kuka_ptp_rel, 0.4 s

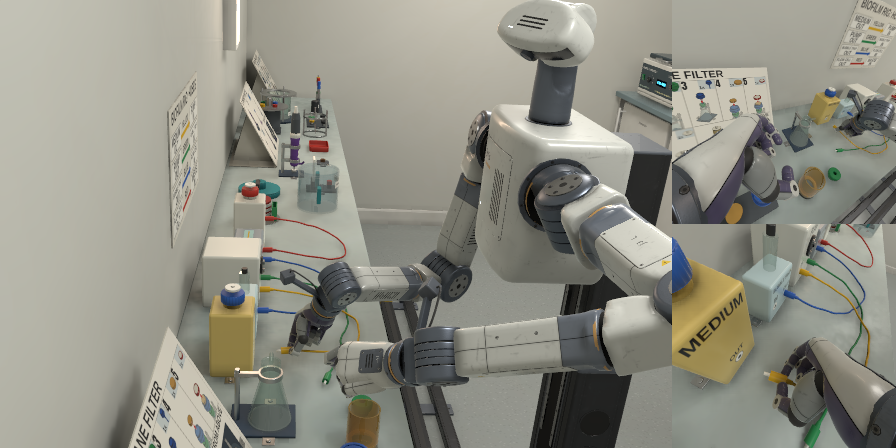R joints 9 5 -34 100 -21 -100 125, 485 -114 35, 36 25 -90, 7 -97 -24, 3, tips 18 33 107, 19 56 109, 7 45 62, -10 43 55, -22 43 50. L joints 60 97 -89 127 132 -19 -9, 379 261 243, -12 -70 -71, -99 17 0, 21, tips 17 -22 106, 17 -72 107, 6 -44 74, -10 -40 66, -21 -39 60. Torso joints 782. Base. Camera 515 1228 870, -8 -93 -37, -100 6 6

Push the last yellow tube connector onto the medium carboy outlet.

R: PTP_REL {A1 1.69, A2 -1.20, A3 1.52, A4 -3.77, A5 0.19, A6 1.38, A7 1.25}
R: GRIP(0.0)
R: SET_thumb({thumb_x 0.6, thumb_y -0.2, thumb_z 0.2})
R: SET_index({index_x 1.3, index_y 0.1, index_z 0.2})
R: SET_middle({middle_x 0.0, middle_y -0.1, middle_z 1.3})
R: SET_little({little_x -0.3, little_y -1.2, little_z 1.3})
L: PTP_REL {A1 0.02, A2 0.12, A3 -0.06, A4 0.10, A5 0.11, A6 0.03, A7 -0.16}
L: GRIP(21.0)
